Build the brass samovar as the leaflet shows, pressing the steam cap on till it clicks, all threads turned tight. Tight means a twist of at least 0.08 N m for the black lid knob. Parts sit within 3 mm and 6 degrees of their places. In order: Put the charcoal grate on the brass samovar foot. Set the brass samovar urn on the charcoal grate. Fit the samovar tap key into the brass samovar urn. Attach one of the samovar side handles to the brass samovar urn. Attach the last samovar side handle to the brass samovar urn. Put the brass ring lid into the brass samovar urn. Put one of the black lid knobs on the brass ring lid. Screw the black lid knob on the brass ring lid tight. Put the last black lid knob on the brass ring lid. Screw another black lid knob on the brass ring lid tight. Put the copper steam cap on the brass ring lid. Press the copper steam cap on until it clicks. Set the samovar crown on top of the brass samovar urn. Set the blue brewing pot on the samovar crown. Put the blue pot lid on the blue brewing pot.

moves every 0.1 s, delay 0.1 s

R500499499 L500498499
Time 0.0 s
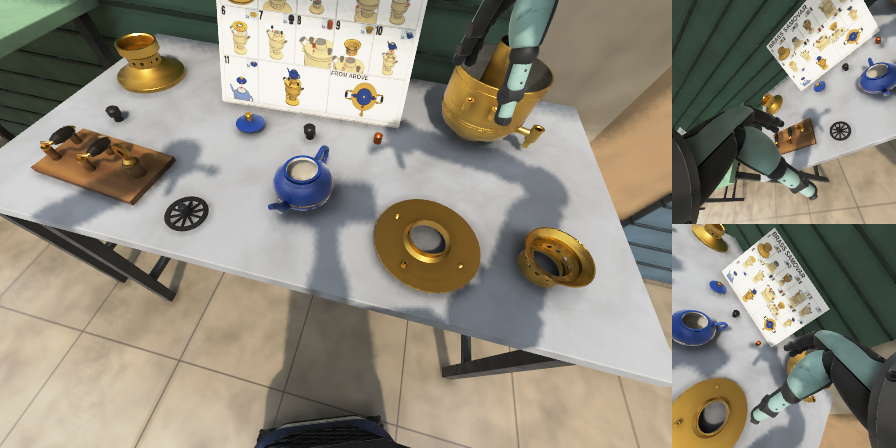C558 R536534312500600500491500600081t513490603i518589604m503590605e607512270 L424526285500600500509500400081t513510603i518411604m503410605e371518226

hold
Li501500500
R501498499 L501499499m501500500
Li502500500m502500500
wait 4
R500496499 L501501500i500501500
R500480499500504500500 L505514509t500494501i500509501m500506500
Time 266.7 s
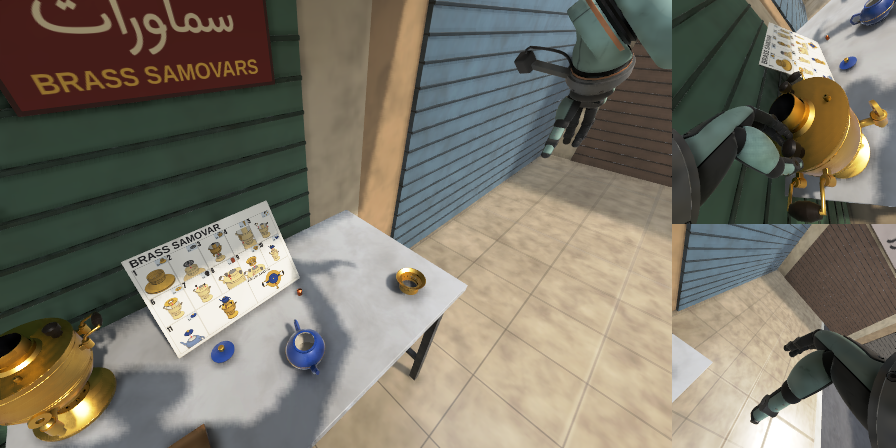C537 R596541361500600500581499558081t513490603i518589604m503590605e606512280 L333625304500600500468500405027t513481605i520441605m505441605e365574224

L500498499499459500500i500498500
L501497499500452501500i500499500
L503497499501454501500i500501500
L504498499501456500500i500501500m501500500e498469501
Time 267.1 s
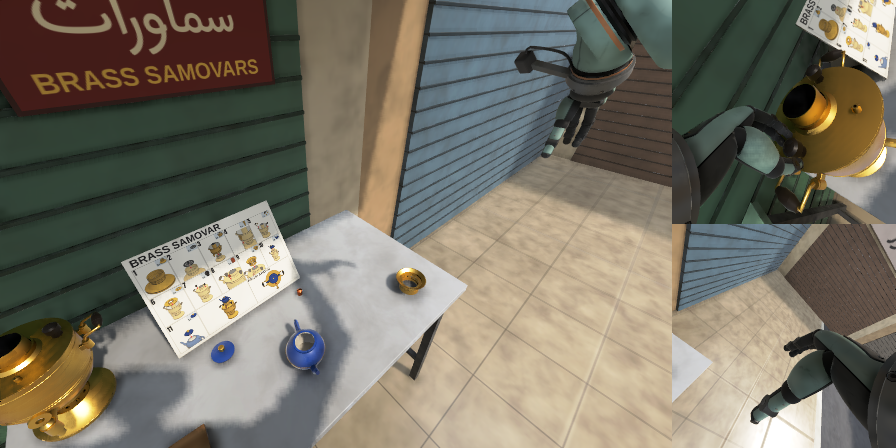C537 R596541361501600500581499558081t513490603i518589604m503590605e607512280 L332625304500600498525498403028t513481605i520439605m505440605e364564216

Re500502501 L503499500501456499500e500497504
L500499500501454500500
L498497500501450501500
L499498499500446501500
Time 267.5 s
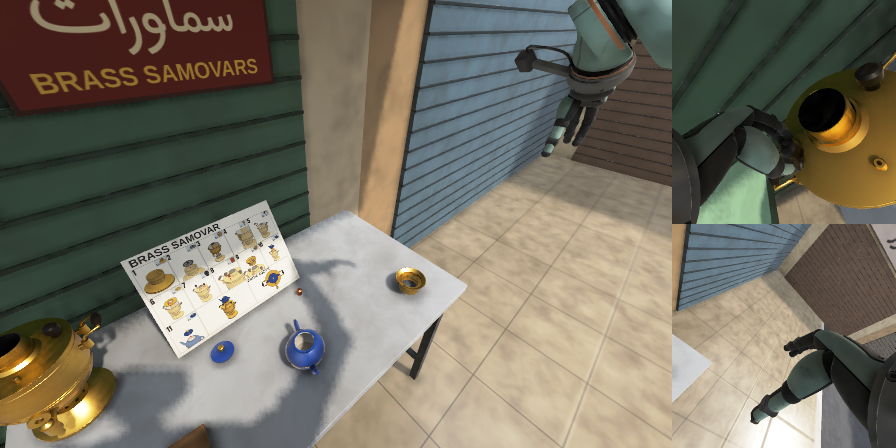C537 R596541361500600500581499558081t513490603i518589604m503590605e606512280 L333625304501600499581499441028t513481605i520440605m506440605e363558218

L500497499500445500500
L501497500500447500500
L502498500499466501500
L502498500499488501500
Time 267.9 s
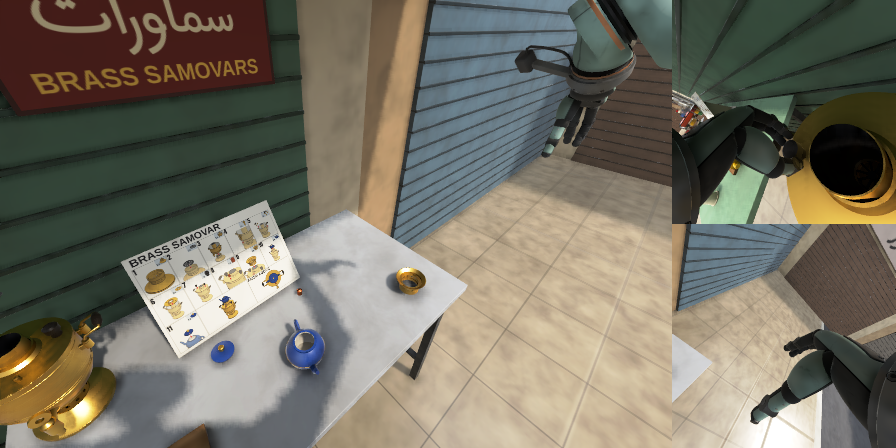C537 R596541361501600500581499558081t513490603i518589604m503590605e607512280 L332624304501600501600499509028t513481605i520440605m506440605e364568231

hold
hold
hold
hold
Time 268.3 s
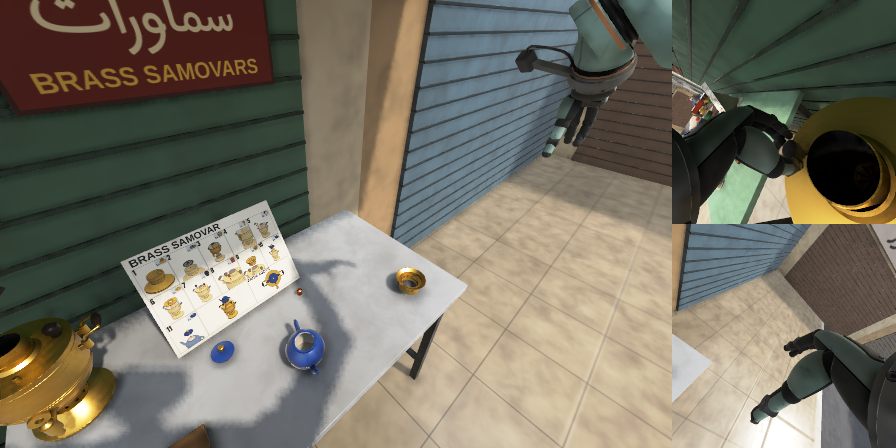C537 R596541361500600501581499558081t513490603i518589604m503590605e607512279 L333624304500600500598500519028t513481605i520440605m506440605e365570234

L501499499
hold
L501498498500499500500
hold
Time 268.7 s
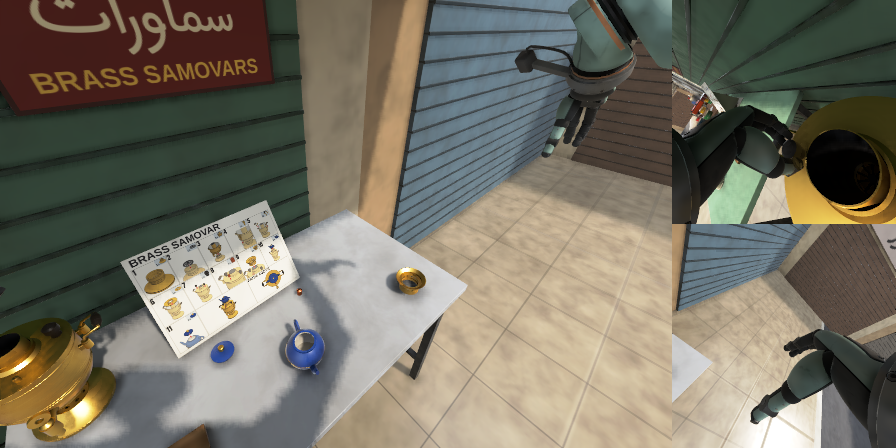C537 R596541361500600500581499558081t513490603i518589604m503590605e607512279 L333624303500600500598500519028t513481605i520440605m506440605e365570234

hold
Lt500498500i500502500m500503500
Lt500495500i500505500m500505500
Lt500495500i500505500m500506500
Lt500495500i500505500m500506500
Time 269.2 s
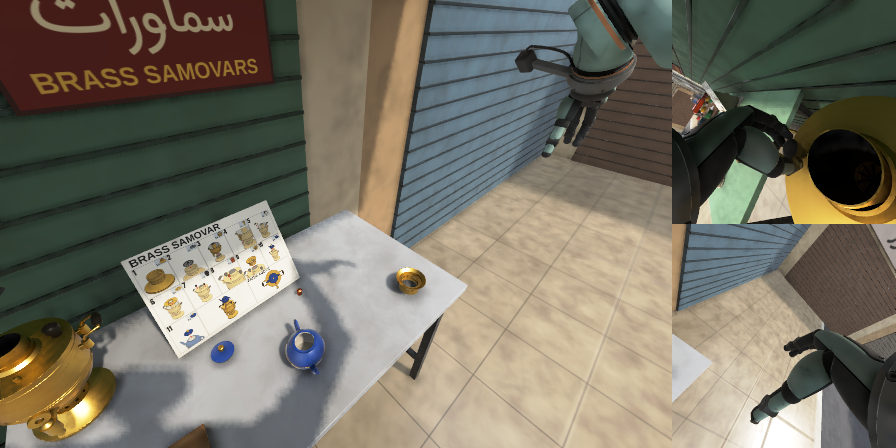C537 R596541361500600500581499558081t513490603i518589604m503590605e607512279 L333624303500600500598500520024t513479605i520442605m506443605e365570234

Lt500501500i500501500m500506500
Lt501494498i500503499m500503498
Lt501488496i499506498m499505497
Lt501484496i499507498m499505497
Lt501488497i499505499m500504498
hold
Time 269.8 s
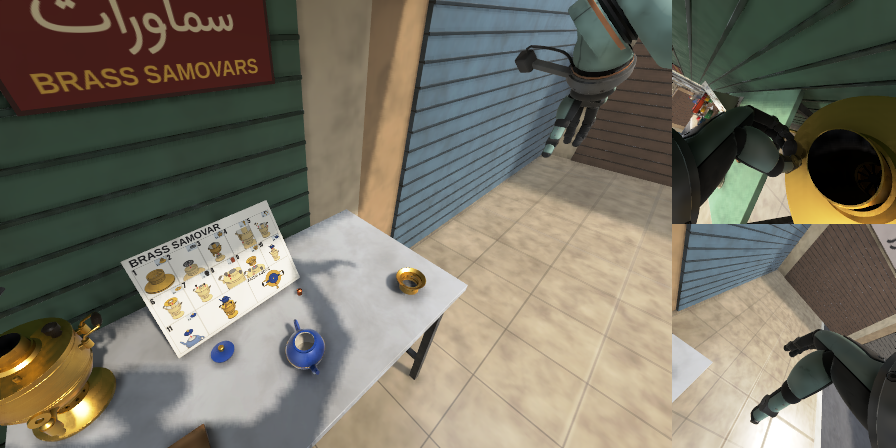C537 R596541361500600500581499558081t513490603i518589604m503590605e607512279 L333624303500600500598500520018t513477604i520445605m505447605e365570234

L500498499500503500500i499506498m500505498
L500498499500521500500
L500499499501542499500t501488497
L501498498501553499500t501486496i499507498m500506498
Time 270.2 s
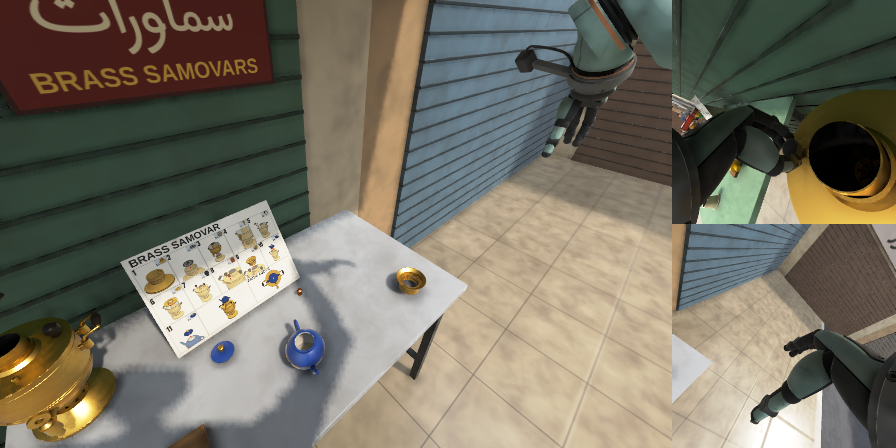C537 R596541361500600500581499558081t513490603i518589604m503590605e607512279 L333624303500600500600500498018t513477604i520445605m505446605e364568230

L501498498500555500500t501485496i499508498
L501499499500553500500t501485495m500507497
L502499500500550500500e501489484
L501498500501548500500
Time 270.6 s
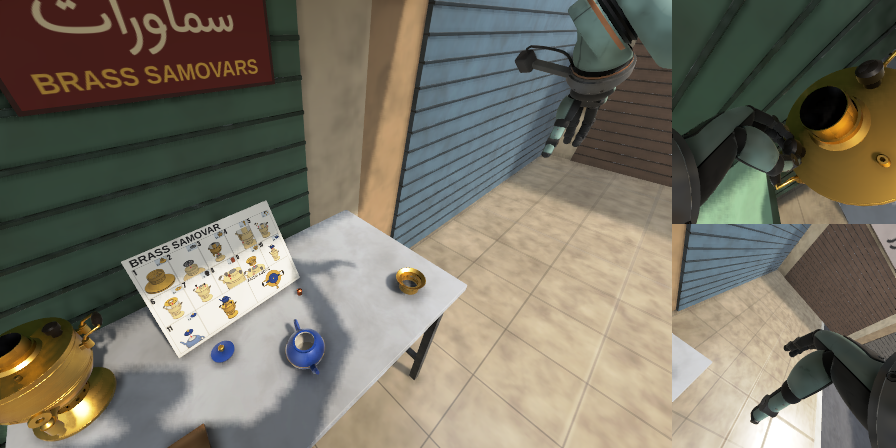C537 R596541361500600500581499558081t513490603i518589604m503590605e607512280 L333625304501600499574499433018t513476604i520445605m506446605e363558219

L500498500501546500500e502529494
L499498499501546500500
L500498498500551500500
L502498499501548500500
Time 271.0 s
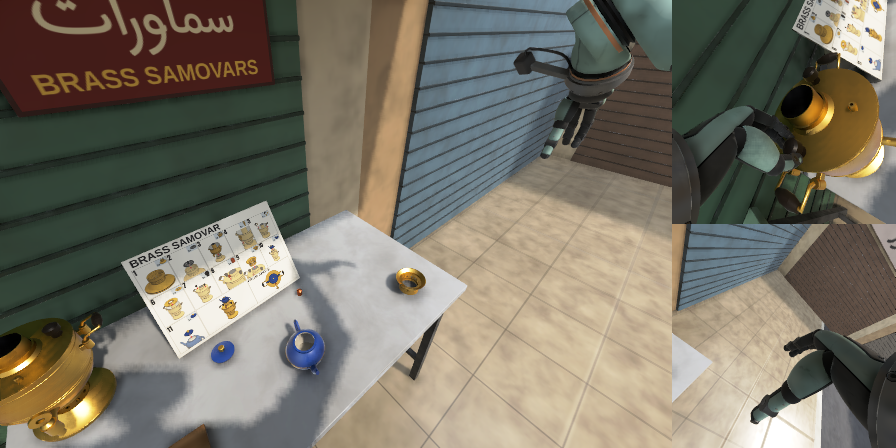C537 R596542361500600500581499558081t513490603i518589604m503590605e607512280 L332625304501600499513499401018t515476604i520445605m506447605e364568216

L504498500501529500500t496486496i498510497
L503497499
L503497498500502501500t494485495m500504498
hold
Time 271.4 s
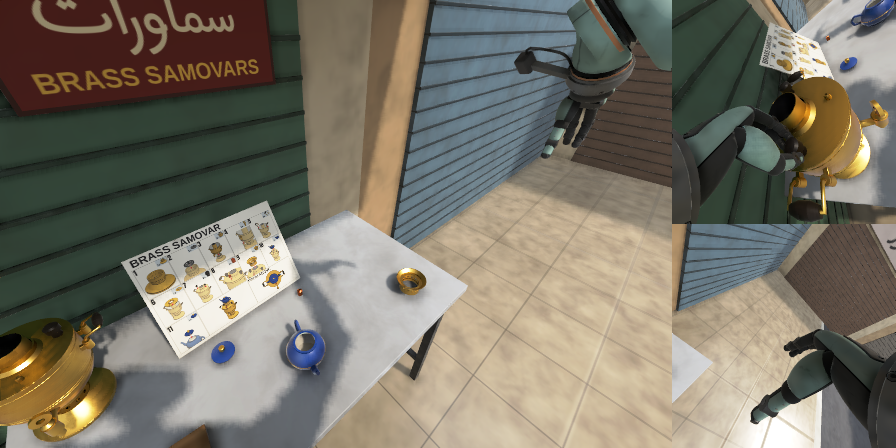C537 R596541361501600500581499558081t513490603i518589604m503590605e607512279 L333625304501600500468500405017t517476604i519444605m505448604e366575224

hold
hold
L501498499t496490497i500506498m500503499
Lt499498500i500502500m500501500
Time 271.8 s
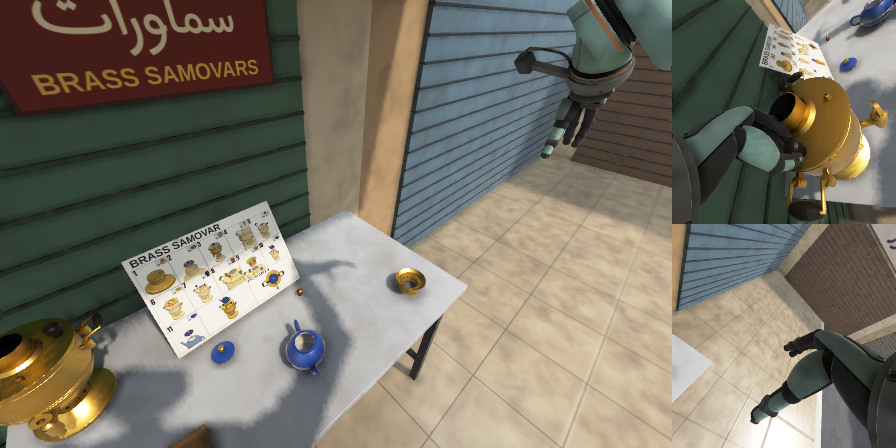C537 R596541361501600500581499558081t513490603i518589604m503590605e607512280 L333625304501600501468501405017t516476604i519444605m505448604e366575224

Lt500501500i500499500m500499500
Lt500501500i500499500m500498500
Lt500501500i500498500m500497500
Lt500502500i500497500m500497500
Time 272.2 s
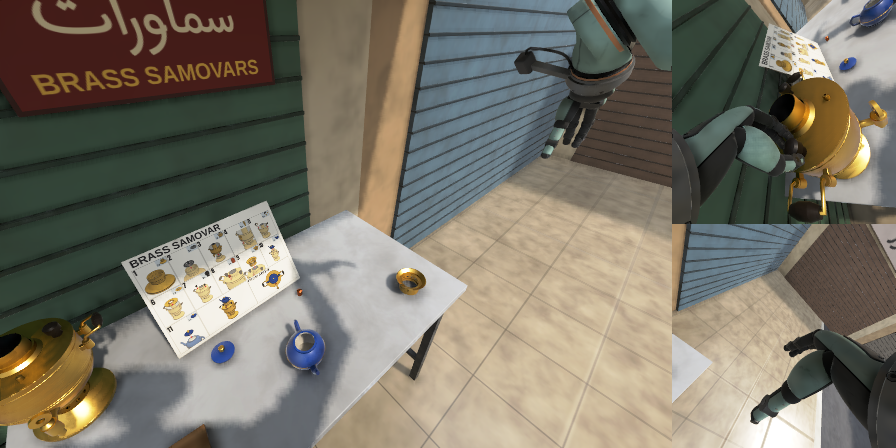C537 R596541361500600500581499558081t513490603i518589604m503590605e607512280 L333625304500600500467501405021t516478604i519443606m505446605e366575224

Lt500503500m500497500
Lt500502500
Lt500501500m500498500
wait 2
L503498498
L503498498500495500500
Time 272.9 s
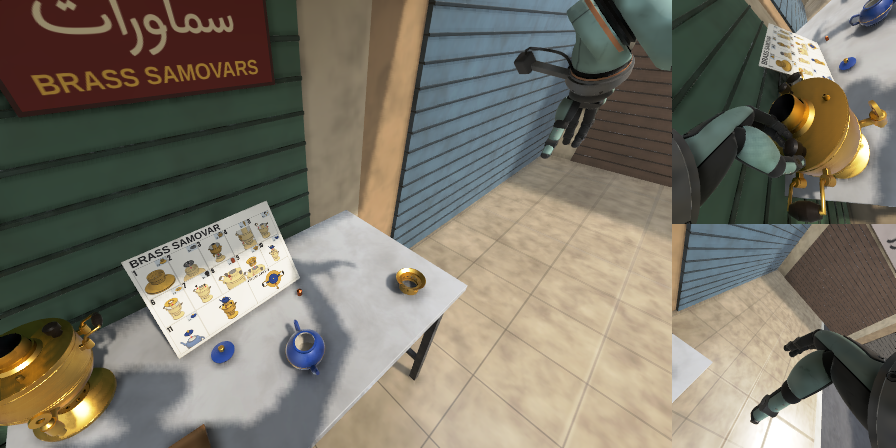C537 R596541361500600500581499558081t513490603i518589604m503590605e607512280 L333625304500600500468500405027t516481604i519440606m505442605e366575224

L502498498500480500500
L501498498500467500500
L502498498500462500500t499500500m500499500
L502498499501466500500t498500500e497475489
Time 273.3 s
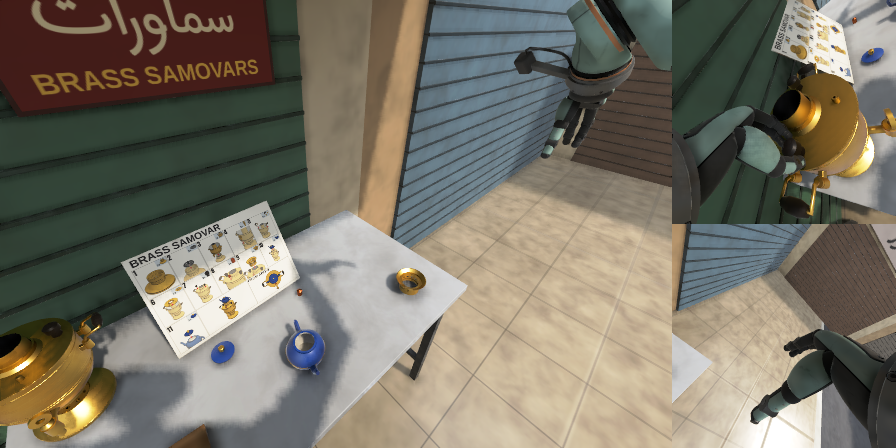C537 R596541361500600500581499558081t513490603i518589604m503590605e607512280 L333625303500600500495500400027t516481604i519440606m505442605e365571217

L502498500501481500500i501500500m500499500
Lt498500500
hold
Lm500499500
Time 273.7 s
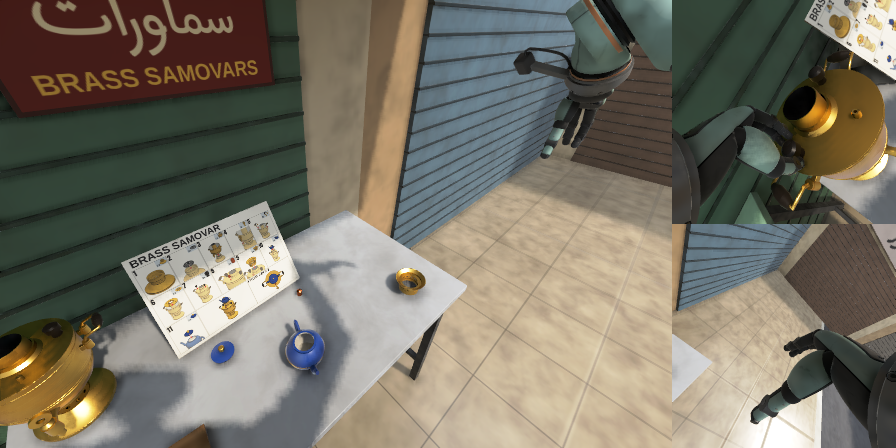C537 R596542361500600500581499558081t513490603i518589604m503590605e606512280 L333625303500600500526500404028t515481604i520440606m505441605e364564214

Lt499496500i500505500m500503501
Lt499495500i500506500m500504501
Li500506500m500505500
Lt500496500i500501500m500506500
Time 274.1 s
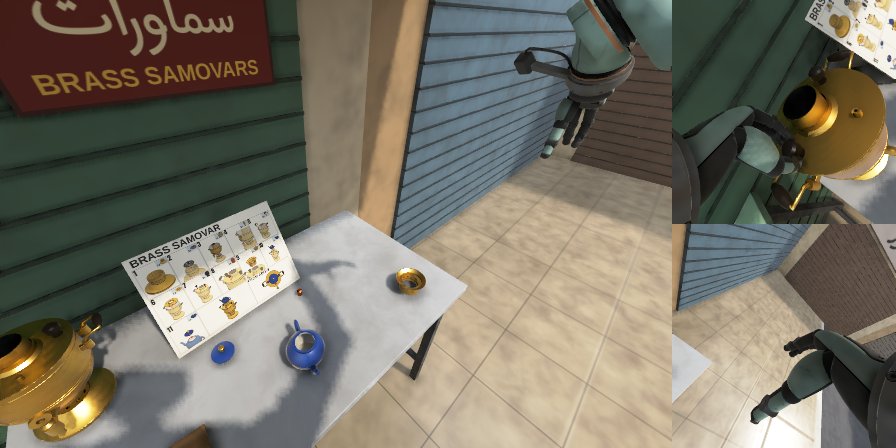C537 R596541361500600500581499558081t513490603i518589604m503590605e607512280 L334625303500600500526500403022t513478604i520443606m505443606e364564214

Lt500495499i499505499m500504499
Lt501485496i499509497m500507497
Lt502482494i499511497m500508496
Lt502481494i498511497m500510496
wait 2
L501498499500505500500t501481493i498511496
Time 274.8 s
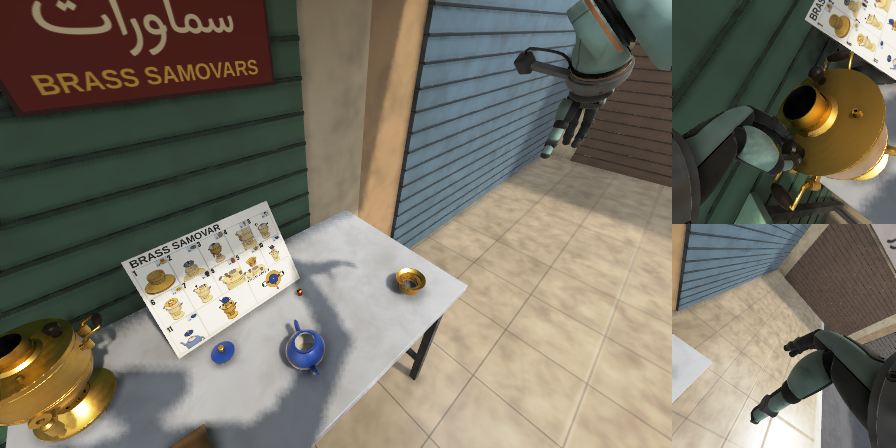C537 R596541361500600500581499558081t513490603i518589604m503590605e607512280 L334625303500600500526500403018t513476604i520446606m505445605e364564214

L501498499500519500500
L500498499500532500500t501480493i499512496m499510496
L501498499500538500500t500479493
L502498499500535500500t497482494m500508497
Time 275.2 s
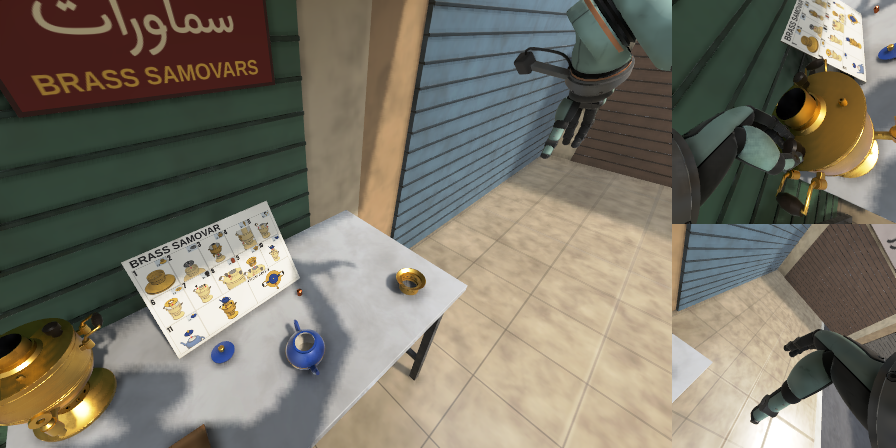C537 R596541361500600500581499558081t513490603i518589604m503590605e607512280 L333625303501600500493500400017t517475604i520445606m505447605e365570217

L503498499500520501500t495480493i498514496m501508497
L503498499500507501500t493478491i497515495m501509496
Lt492476490m501510495
L502498498500500500500
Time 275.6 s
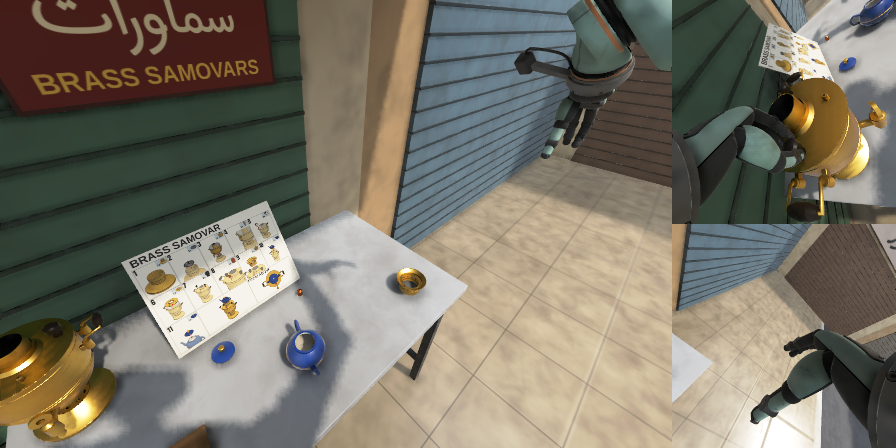C537 R596541361501600500581499558081t513490603i518589604m503590605e607512279 L334625303500600500468500405015t520475604i521446606m504448605e366575223

Lt491477490
Lt496485495i499510497m500507497
Lt498496499i500502499m500502499
Lt500501500i500499500m500499500
Lt500502500i500498500m500498500
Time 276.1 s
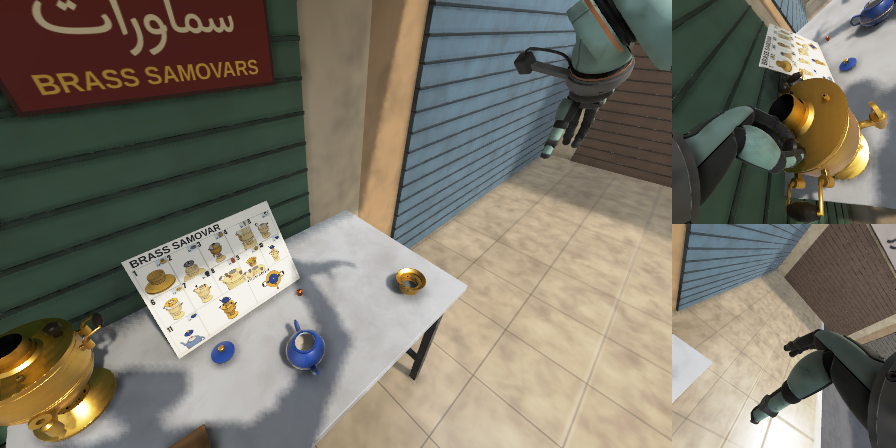C537 R596541361501600500581499558081t513490603i518589604m503590605e607512280 L334625303501600501468501405016t520475604i521445606m504448605e366575223

Lt499502500i500498500m500497500
Lt499502500i500498500m500497500
Lt497504500i499496500m501495500
Lt495504500
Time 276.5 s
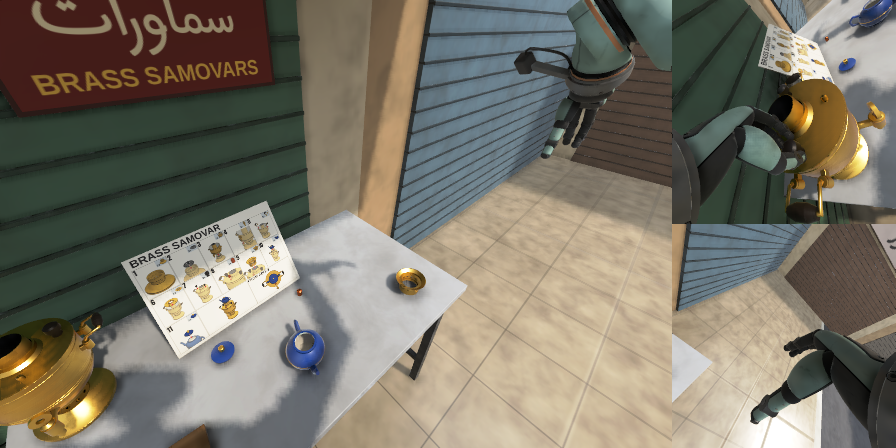C537 R596541361500600500581499558081t513490603i518589604m503590605e607512280 L334625303500600500468500405021t520477604i521443606m504444605e365575223

Lt495503500m501497500
Lt496501500
L501498499500495500500t497501500
L501498499500480500500
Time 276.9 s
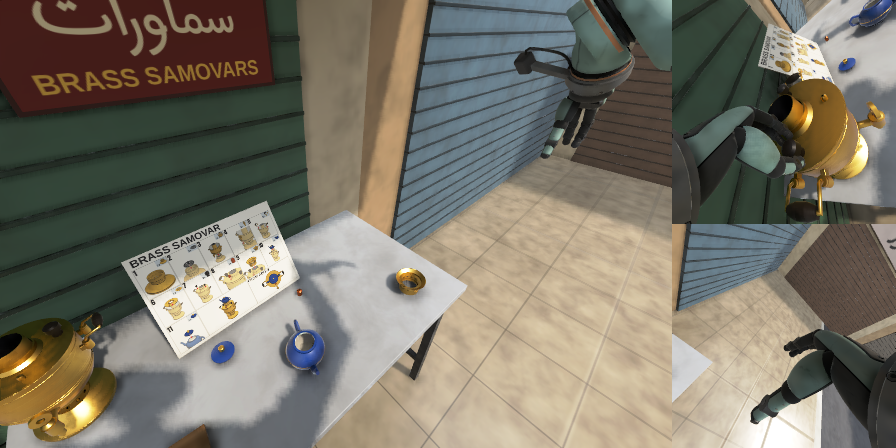C537 R596541361500600500581499558081t513490603i518589604m503590605e607512280 L334625303500600500468500405028t515481604i520441606m505440605e366575223

L501498499500467500500
L501498499500462500500
L502498499500466500500
L502498499501481500500i500501500
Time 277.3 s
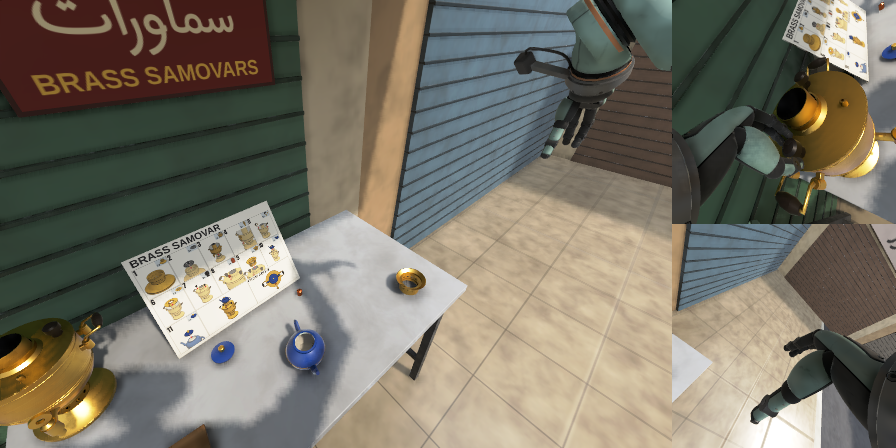C537 R596541361500600500581499558081t513490603i518589604m503590605e607512280 L333625303500600499510499401029t513481604i520440606m505440605e364567215

hold
hold
hold
hold
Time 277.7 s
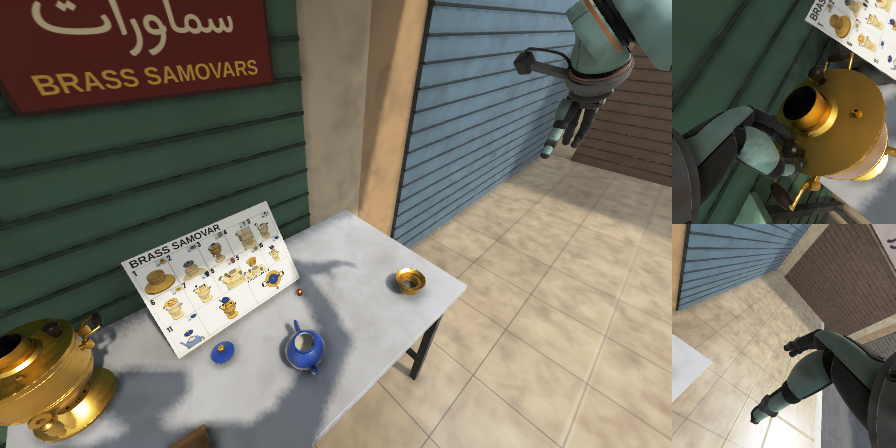C537 R596542361500600500581499558081t513490603i518589604m503590605e606512280 L334625303500600500527500404029t513481604i520440606m505440605e364563214

hold
L501497499
L501497499
hold
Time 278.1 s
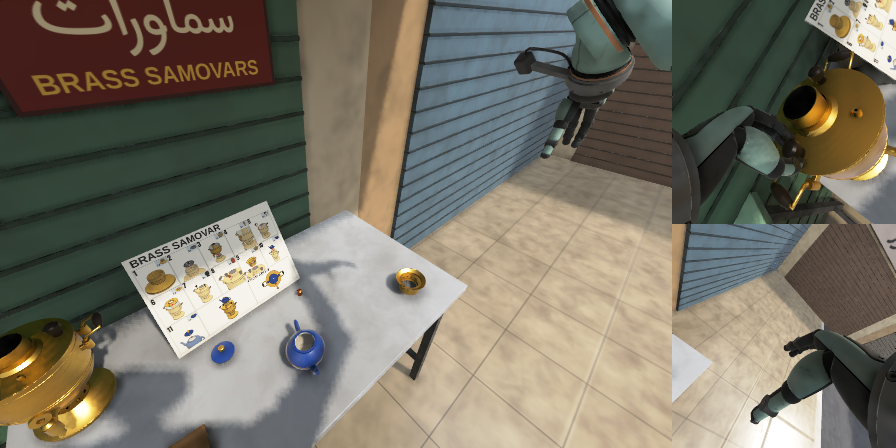C537 R596541361500600500581499558081t513490603i518589604m503590605e607512280 L334625303500600500526500404029t513481604i520441606m505440605e364563214

hold
Lt499497500i500505500m501504500
Lt499496500i500506500m501505500
Li500506500m500505500
Lt500496500i500501499m500505500
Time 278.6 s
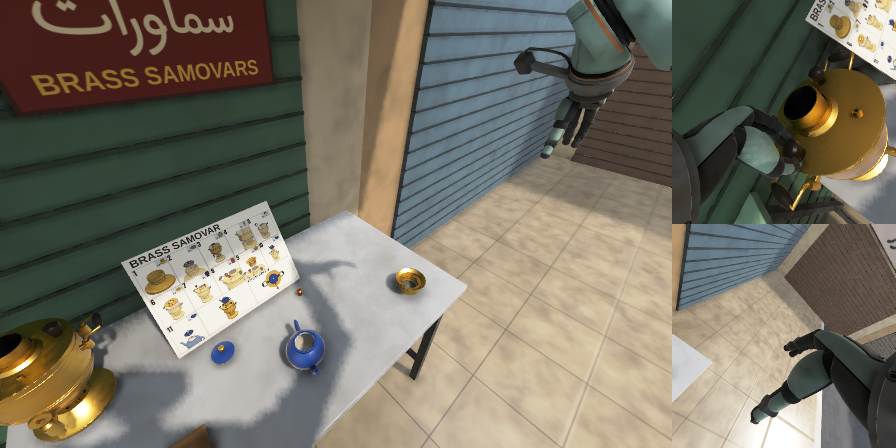C537 R596541361500600500581499558081t513490603i518589604m503590605e607512280 L334625303500600500526500404023t513479604i520444606m506443605e364562214

Lt500501500m500505500
Lt501494499i499506499m500503499
Lt501485496i499511498m499506497
Lt502482494i499511497m499507496
Lt502482495i499511497m500508497
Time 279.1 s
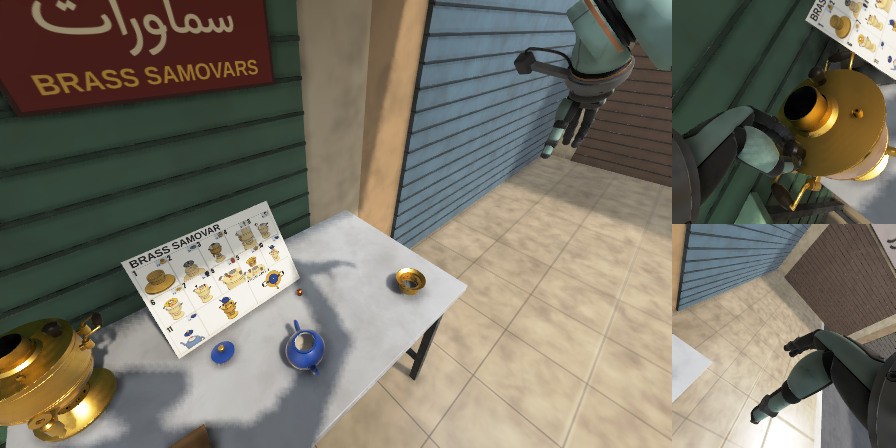C537 R596541361500600500581499558081t513490603i518589604m503590605e607512280 L334625303500600500526500404019t513478604i520446606m505446605e364562214

Li498511497m500508497
L501498499500505500500t502482495
L501498498499519500500t502481494i497512496
L500498498499532500500
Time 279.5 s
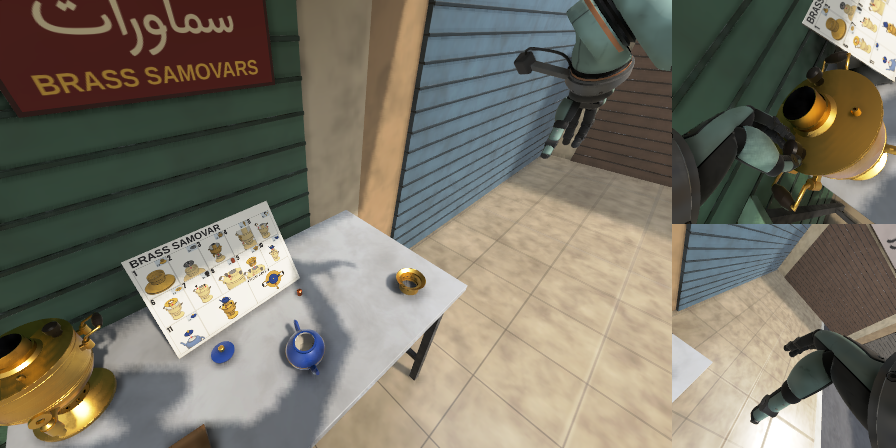C537 R596541361500600500581499558081t513490603i518589604m503590605e607512280 L333625303500600500520500402017t513476604i521446606m505447605e364563214

L501498499500538500500m500509496
L502498499501535500500t497480493i498515495
L502498499501521501500t495478491i499516494
Lt492476490m500508496
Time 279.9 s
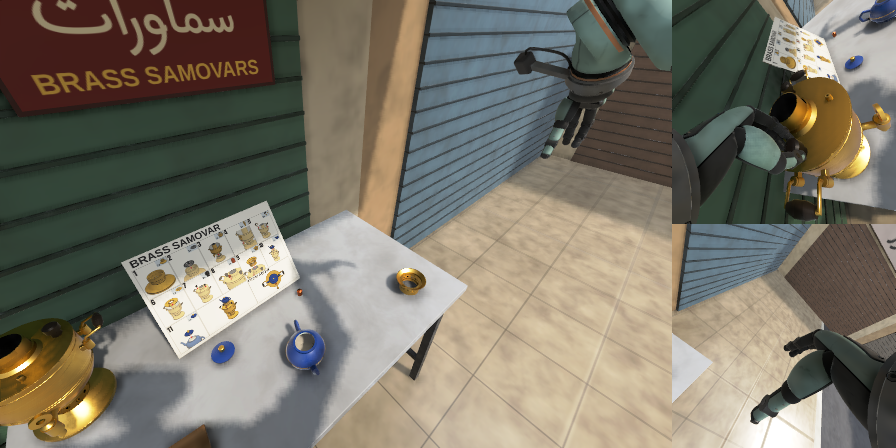C537 R596541361501600500581499558081t513490603i518589604m503590605e607512279 L334625303501600500470501405016t521476604i519445606m505449604e366574221

Lt491476490
Lt490476491m500507497
Lt496485495i498511497m500505498
Lt498496499i499502499m500501499
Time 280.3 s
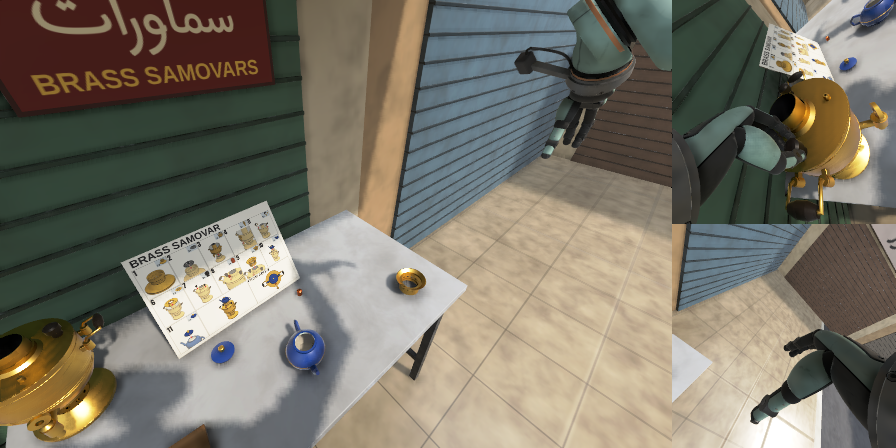C537 R596541361500600500581499558081t513490603i518589604m503590605e607512279 L333624303500600501468501405016t521476604i521446606m505449604e365574223

Lt500501500i499499500m500499500
Lt500502500i499499500m500498500
Lt499502500i500499500m501498500
Lt499503500i500498500m501498500
Lt497505500i500495499m501494500
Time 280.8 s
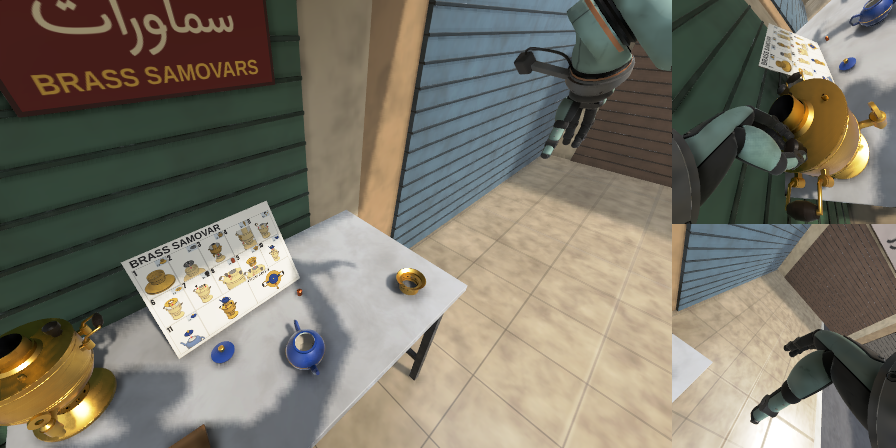C537 R596541361500600500581499558081t513490603i518589604m503590605e607512279 L334625303500600500468500405020t522478604i520443606m505447604e365574223

Lt495504500i500496499m500493500
Lt494502501i500498500m500493501
Lt495500500m500497500
Lt496500500m500500501
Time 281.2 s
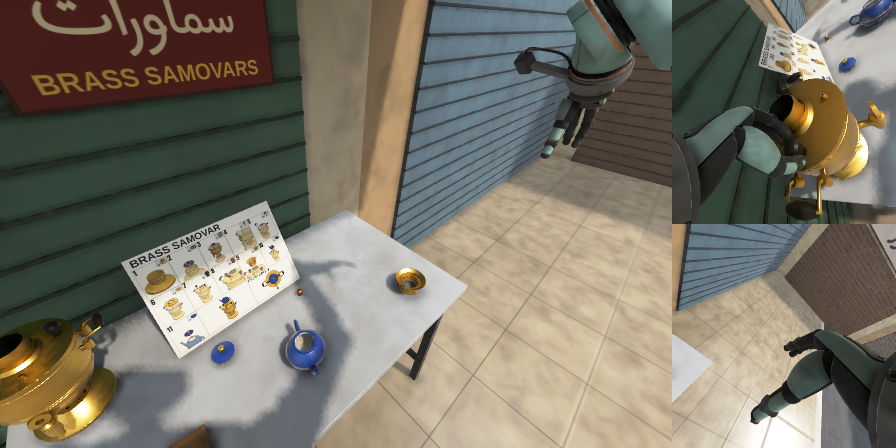C537 R596541361500600500581499558081t513490603i518589604m503590605e607512280 L334625303500600500468500405029t517482604i520440605m505440605e365574223

Lm500501500
hold
hold
L504489501t500503500i500497499m500497500
L508480503
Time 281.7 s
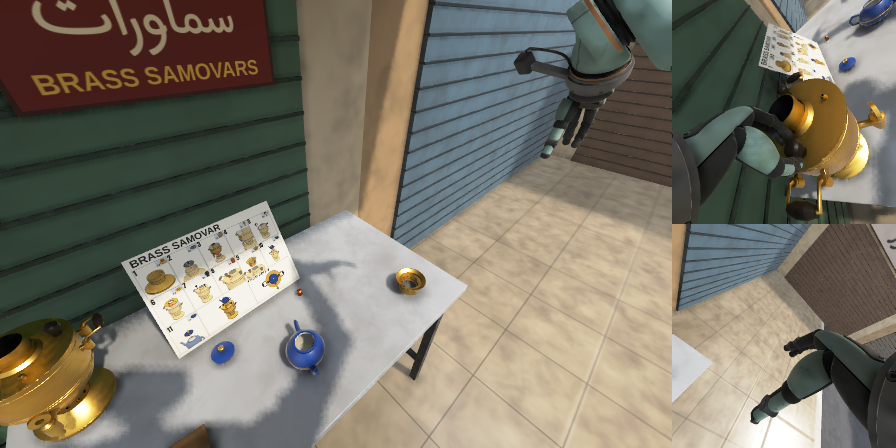C537 R596541361500600500581499558081t513490603i518589604m503590605e607512280 L334625303500600500468500405029t513482604i520439606m505440605e365574223

L511474504500498500500
L511472505500496500500
L508481503500497500500
hold
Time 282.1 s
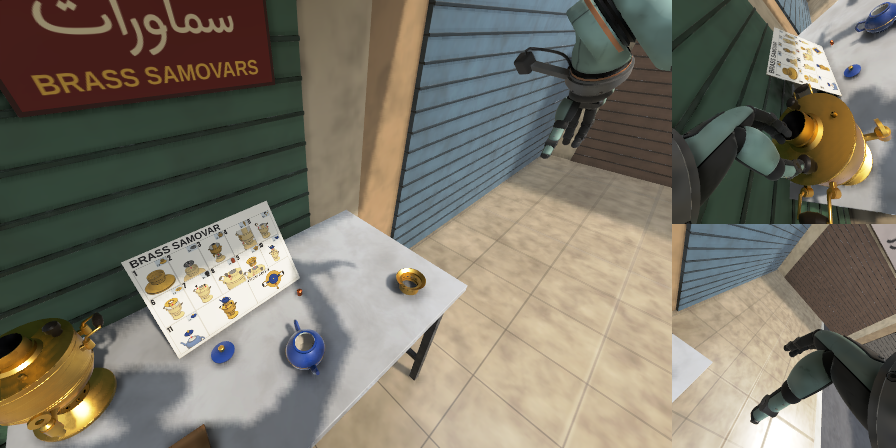C537 R596541361500600500581499558081t513490603i518589604m503590605e607512280 L337616305500600500470500405035t513484604i520437605m505437605e364568221

hold
hold
hold
hold
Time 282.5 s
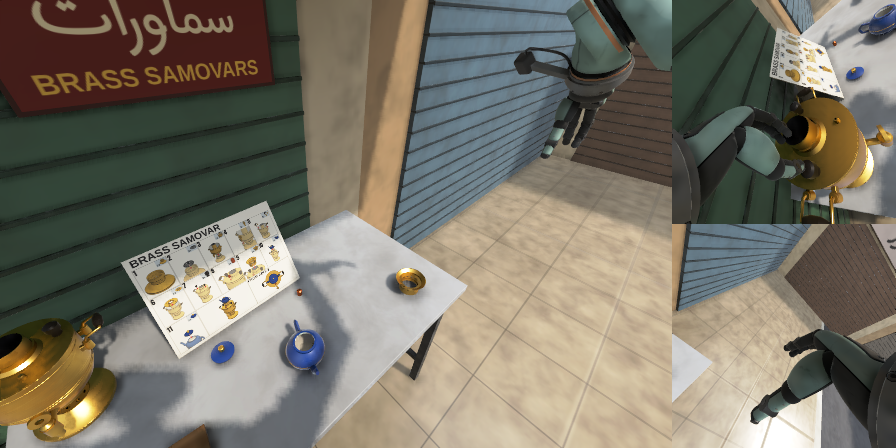C537 R596541361500600500581499558081t513490603i518589604m503590605e607512280 L338614306500600500472500404035t513484604i520437605m505437605e364567221

B503495500
B510486500
B517476500
B523468500
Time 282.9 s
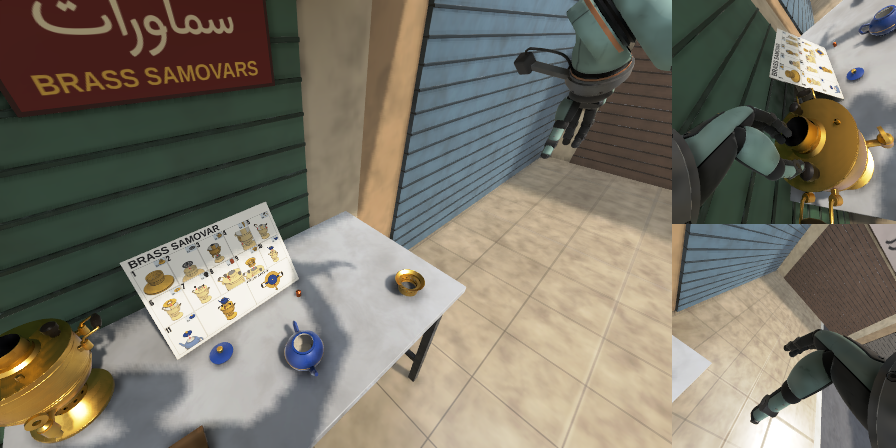C537 R596540362501600501581499558081t513490603i518589604m503590605e609512282 L339614306500600500472501404035t513484604i520437605m505437605e366567223

B528460500
B533454499
B535450499
B537448499
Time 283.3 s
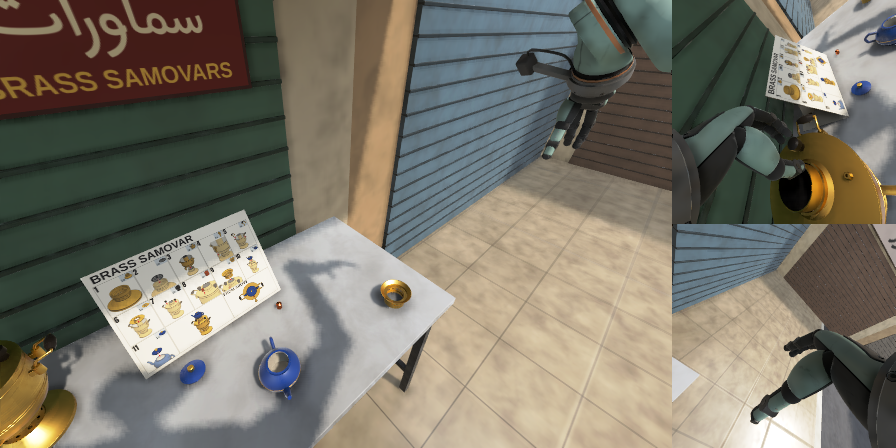C537 R596542362500600500581500558081t513490603i518589604m503590605e607512280 L338613306500600500472500404035t513484604i520437605m505437605e364567221

B536449500
B535451500
B532455500
B528460499
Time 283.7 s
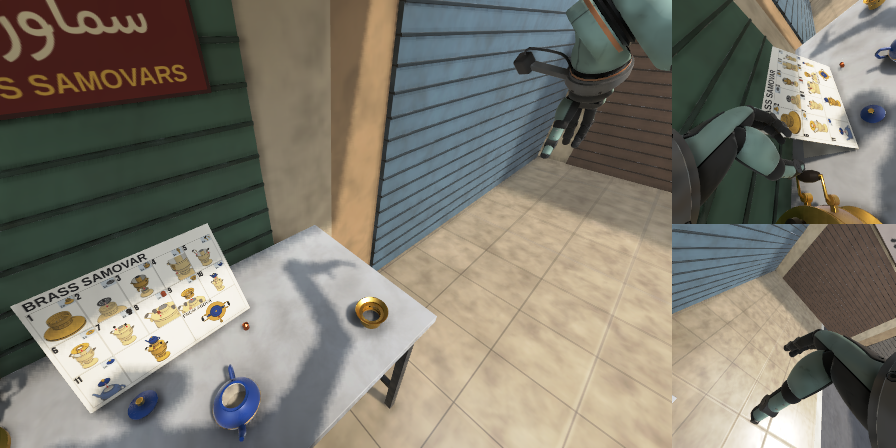C537 R595542361500600500581500558081t513490603i518589604m503590605e606512279 L338613305500600500472500404035t513484604i520437605m505437605e363567220

B523467499
B517476500
B510486500
hold
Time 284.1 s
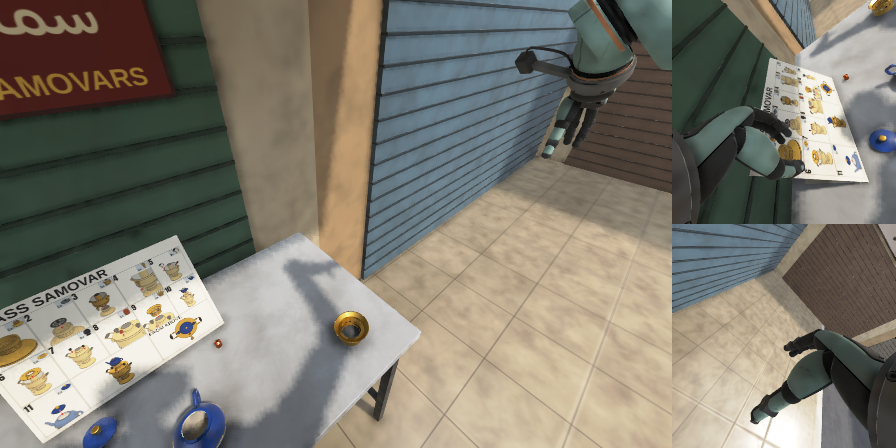C537 R595542361500600500581500558081t513490603i518589604m503590605e605512278 L337613305499600500472500404035t513484604i520437605m505437605e362567219

hold
hold
L500499499
hold
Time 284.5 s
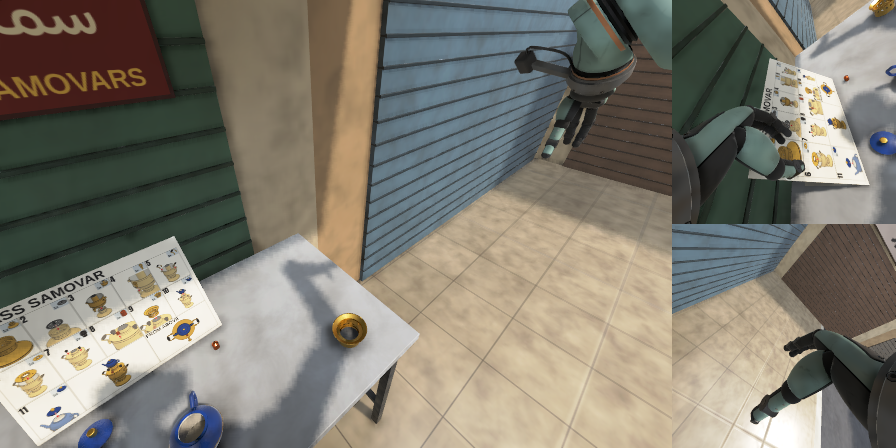C537 R596541361501600501581499558081t513490603i518589604m503590605e607512280 L338614305500600500472500404035t513484604i520437605m505437605e365567221

hold
hold
hold
hold
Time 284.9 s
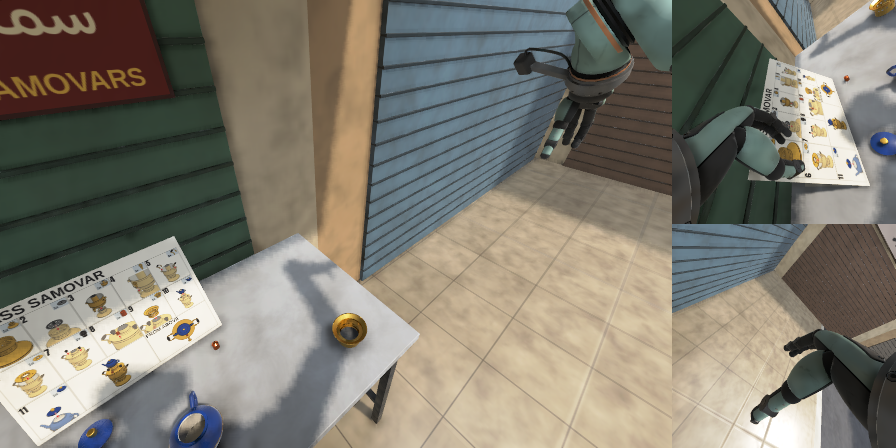C537 R596542361500600500581500558081t513490603i518589604m503590605e606512279 L338613306500600500472500404035t513484604i520437605m505437605e364567220

L513507506500497500500
L528516515500494500500
L536521520500492500500
L539523522500491500500
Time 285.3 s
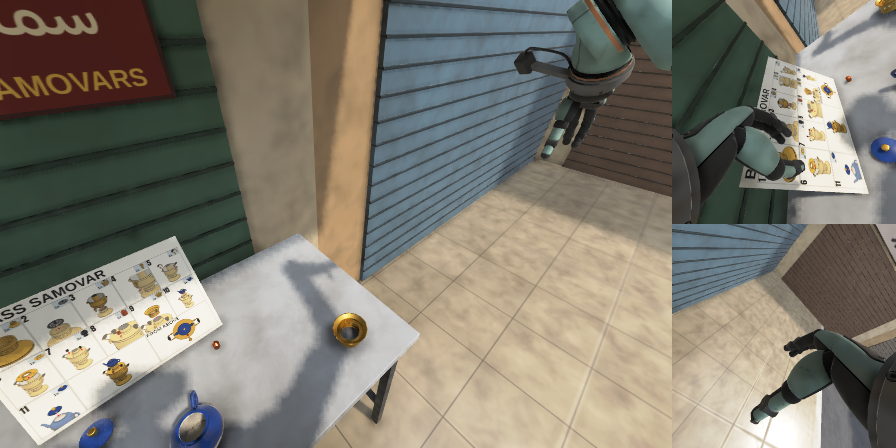C537 R596541361501600501581499558081t513490603i518589604m503590605e607512280 L344617309500600500476500403035t513484604i520437605m505437605e364568221

L540523522501490500500
L539523521501489500500
L538523521501488500500
L538523521501487500500
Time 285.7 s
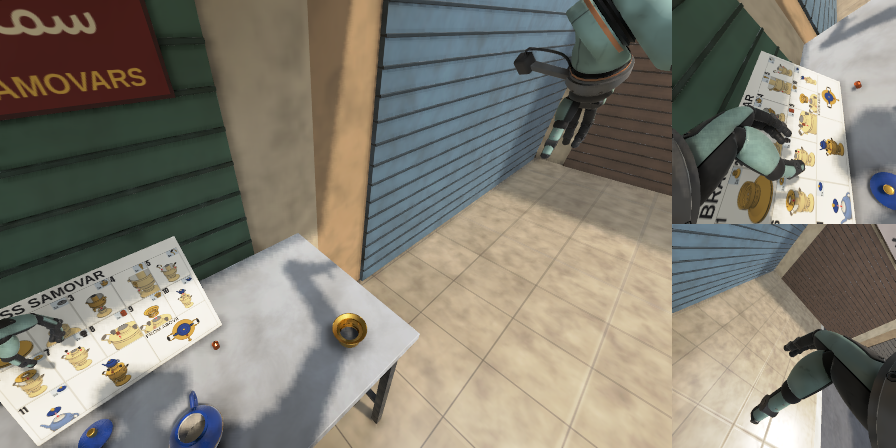C537 R596542361500600500581499558081t513490603i518589604m503590605e606512279 L360629319499600499491499400035t513484604i520437605m505437605e365572224

L539523521500487499500e511532521
L539523522500487499500
L538523522501486500500
L539523522501486501500
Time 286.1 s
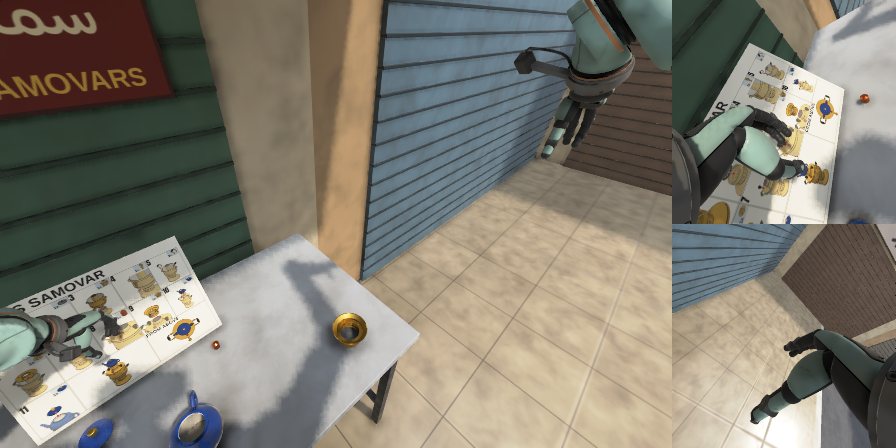C537 R596541361500600500581499558081t513490603i518589604m503590605e607512280 L377640329500600499511499401035t513484604i520437605m505437605e369585233

L539523521501487500500
L538523521501488500500
L538524521500488500500
L537525521500488500500
